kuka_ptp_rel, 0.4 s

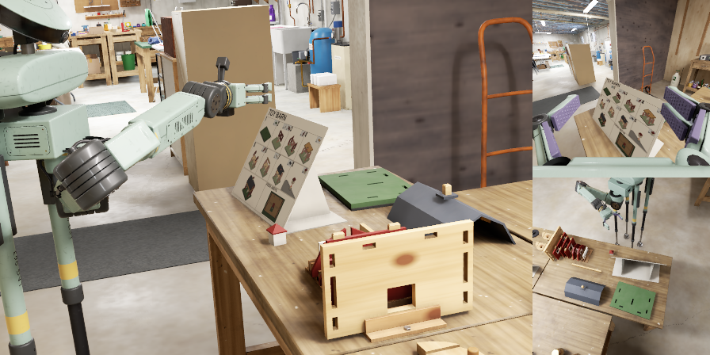R joints 69 106 -60 136 -44 13 -11, 563 260 384, 23 97 -9, 97 -24 -4, 120. Torso joints 606. Base. Camera 808 -1385 614, -12 96 -26, 99 11 -7

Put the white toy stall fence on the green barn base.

PTP_REL {A1 6.05, A2 1.26, A3 -2.12, A4 -1.17, A5 -22.46, A6 16.61, A7 24.96}
SET_torso({t1 -1.5})
